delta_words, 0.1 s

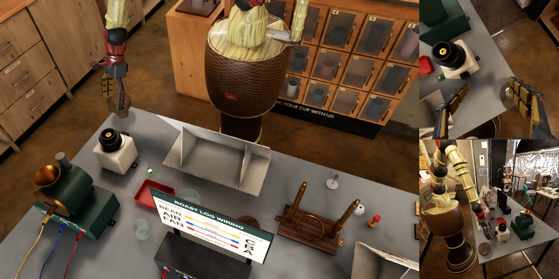R -414 866 908, -23 94 -24, -66 3 75, 100. Camera 1062, -2 78 62, 100 2 0

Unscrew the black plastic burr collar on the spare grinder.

R right 1 up 5 near 26 tipaway 2 ccw 1 tipright 3
